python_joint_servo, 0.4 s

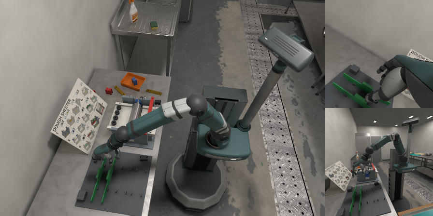R joints 70 27 91 22 26, 311 -601 239, 28 0 -96, 0 -100 0, 45, tips 15 10 126, 19 87 127, 4 51 109. Torso joints 645. Base. Camera 706 -267 1305, -59 -6 -80, -12 99 2
arm.servo_j([1.218, 0.468, 1.581, 0.392, 0.448])
arm.gripper.move(0.045)
arm.move_thumb(0.015, 0.010, 0.126)
arm.move_index(0.019, 0.087, 0.127)
arm.move_middle(0.004, 0.051, 0.109)
torso.move(0.645)
base.move(0.000, 0.000, 0.000)

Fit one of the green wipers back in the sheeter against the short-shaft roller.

arm.gripper.move(0.071)
arm.move_thumb(0.015, -0.012, 0.123)
arm.move_index(0.015, 0.105, 0.123)
arm.move_middle(0.006, 0.043, 0.076)
base.move(0.000, 0.000, 0.001)
